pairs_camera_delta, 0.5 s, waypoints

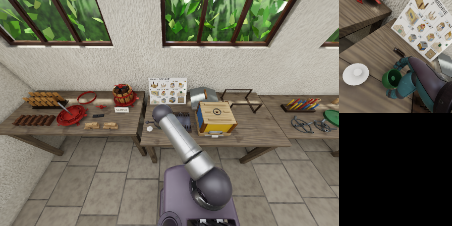R -100 115 1130, 0 61 79, 0 -79 61, 70, tips 15 4 124, 24 89 126, 6 89 125, -10 40 66, -21 39 60. Base. Head 0 52. Camera 1759, 0 -61 -79

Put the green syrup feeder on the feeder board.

position x=+0 y=+0 z=+0 rotation rx=+0.0 ry=+0.0 rz=+0.7 grip=-11 thumb thumb_x=+0 thumb_y=+7 thumb_z=+0 index index_x=+0 index_y=-4 index_z=+0 middle middle_x=+0 middle_y=-7 middle_z=+0 ring ring_x=+0 ring_y=+0 ring_z=+0 little little_x=+0 little_y=+0 little_z=-1 | base forward=+0 left=+0 turn_left=+0.0
